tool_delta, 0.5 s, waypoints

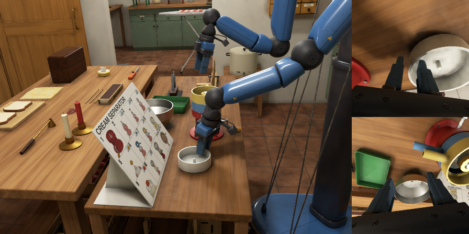R 85 414 1386, -24 97 -8, 28 -1 -96, 62. L 67 625 1042, -20 97 16, -62 0 -78, 28. Base. Camera 664, -2 42 91, 100 6 0

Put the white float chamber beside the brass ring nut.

R546379517518500566508 L500500499500500500500 B500500500
